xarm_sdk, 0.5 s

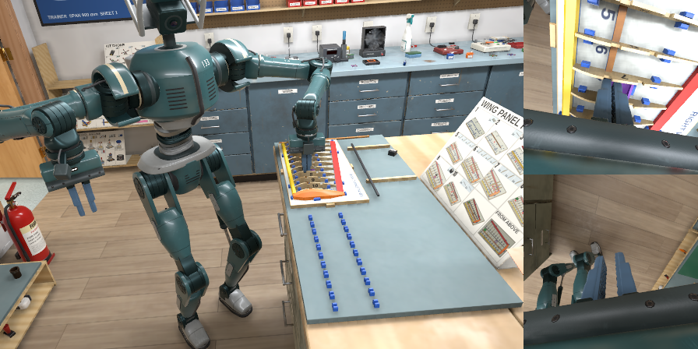R 340 -442 195, 1 0 -100, -16 -99 -1, 14. L 410 210 46, 0 -1 -100, 64 77 -1, 2. Base. Camera 1118 -589 637, -66 56 -49, 67 74 -6
right.set_servo_cartesian([339.6, -442.3, 195.1, -179.7, -0.7, -9.4])
right.set_gripper_position(109)
left.set_servo_cartesian([409.7, 209.8, 45.5, -179.5, 0.5, 140.1])
left.set_gripper_position(15)
base.move(0.0, 0.0, 0.0)

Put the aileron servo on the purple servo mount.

left.set_servo_cartesian([409.7, 209.8, 51.5, -179.5, 0.5, 140.1])
left.set_gripper_position(116)
base.move(-0.1, 0.1, 0.0)
